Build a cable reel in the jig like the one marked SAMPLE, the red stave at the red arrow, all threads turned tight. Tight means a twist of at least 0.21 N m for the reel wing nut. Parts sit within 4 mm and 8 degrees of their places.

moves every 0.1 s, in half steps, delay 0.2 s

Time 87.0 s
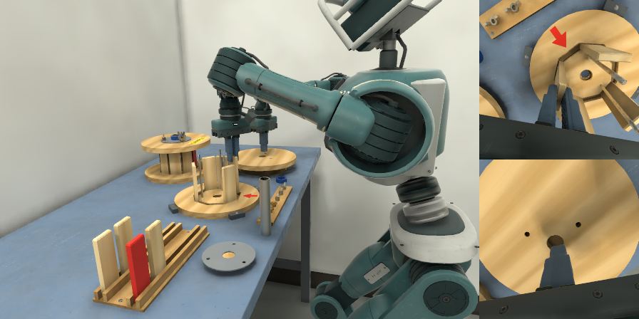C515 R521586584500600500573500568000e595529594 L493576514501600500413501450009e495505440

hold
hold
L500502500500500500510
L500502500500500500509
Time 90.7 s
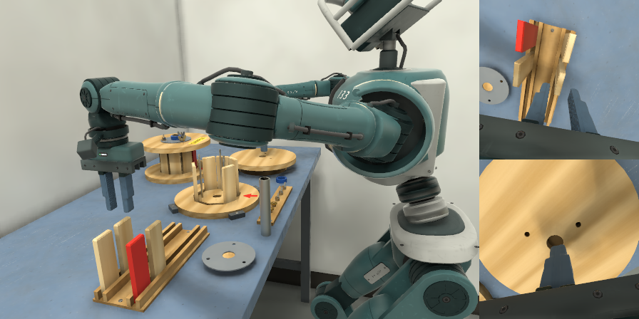C515 R521586584500600500573500568000e595529594 L439567411500600500406500533028e499514365

L499536501
L499538501
L500534500
L500526500
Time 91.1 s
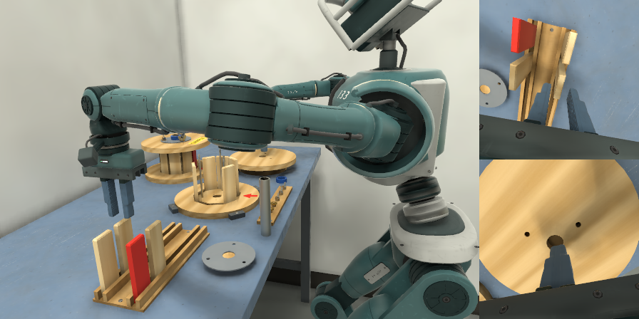C515 R521586584500600500573500568000e595529594 L439574412501600500406501534025e498517366

L500514500
hold
hold
L500500500500500500475
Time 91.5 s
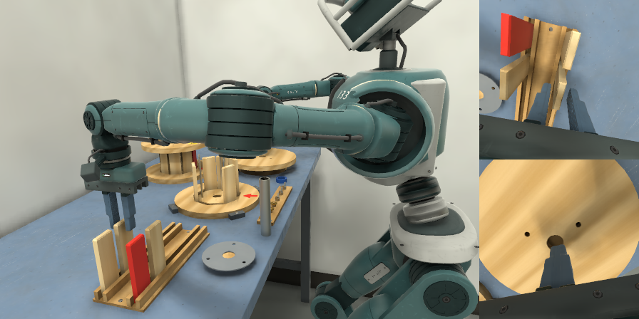C515 R521586584500600500573500568000e595529594 L439577412501600500406501534025e498518365

hold
hold
hold
hold
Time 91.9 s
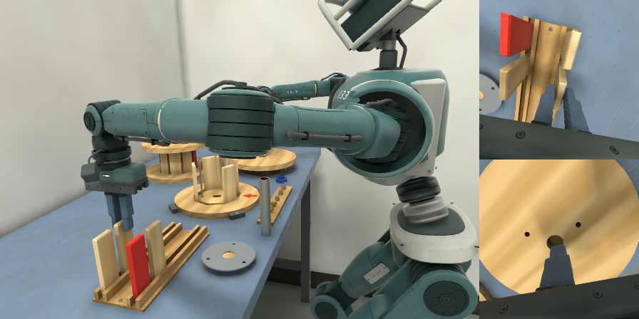C515 R521586584500600500573500568000e595529594 L439577412501600500406501534010e498518365

hold
L500478500
L501454501e504476504
L503432514
L507426531500502500500
